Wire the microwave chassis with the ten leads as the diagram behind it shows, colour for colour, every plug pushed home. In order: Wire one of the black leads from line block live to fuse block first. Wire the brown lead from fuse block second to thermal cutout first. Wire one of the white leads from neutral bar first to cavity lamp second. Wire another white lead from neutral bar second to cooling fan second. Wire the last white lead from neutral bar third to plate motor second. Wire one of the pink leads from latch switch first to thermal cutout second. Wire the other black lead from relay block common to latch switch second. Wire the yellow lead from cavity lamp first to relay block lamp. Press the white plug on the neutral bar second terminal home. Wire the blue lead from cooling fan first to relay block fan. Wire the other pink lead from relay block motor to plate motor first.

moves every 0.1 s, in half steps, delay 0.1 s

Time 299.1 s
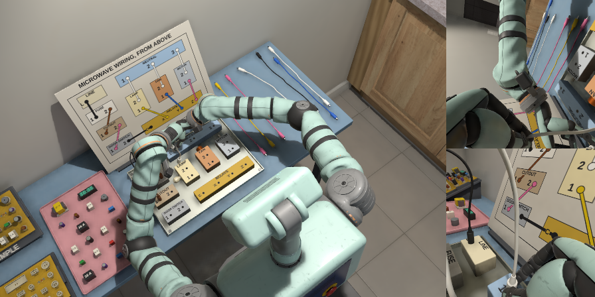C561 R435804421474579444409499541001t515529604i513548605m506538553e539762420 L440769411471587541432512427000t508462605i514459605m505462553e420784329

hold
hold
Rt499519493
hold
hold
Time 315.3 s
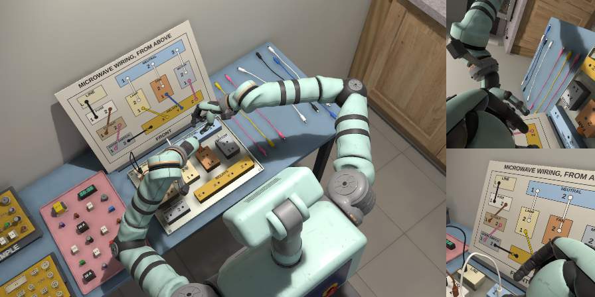C561 R460766416456579457427496568011t513523604i513556605m505537562e570744425 L454759392474589538432511428008t513475604i513446605m505464562e414777328

R493488508524482493500 L516500484484506488500t500502501
R491492505527480494500 L515500489484506488500
R490494503528478493500 L512502493484504488500e503494505
R490494503528478493500 L512502493484504488500e504498507
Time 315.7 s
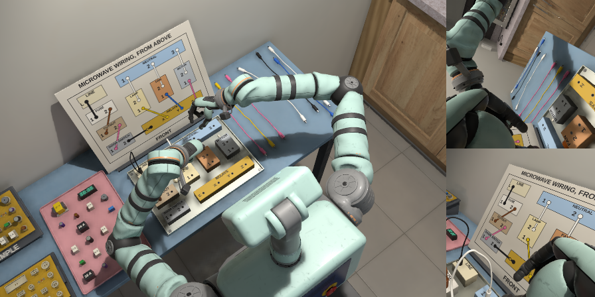C561 R459765419466588468417488555011t513523604i513556605m505537562e568741425 L458761389483595527430507429011t513477605i513444605m505464563e412773328

R489496504528478493500 L510502494484506488500
R489498504528480493500 L510502494484506488500
R489496504528480493500 L510502494484504488500
R490496503528478493500 L510502494484504488500
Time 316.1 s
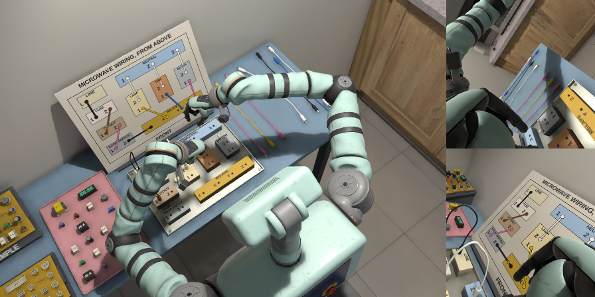C561 R457765421475595483409483537011t513523604i513556605m505537562e563740425 L461762388492598516428505431011t513477605i513444605m505464563e412771329

R490496503528478493500 L510502494484506488500
R490496503527480494500 L511502496484506488500
R490496503527480494500 L511502496484504488500
R489498501528478493500 L512504493484504488500
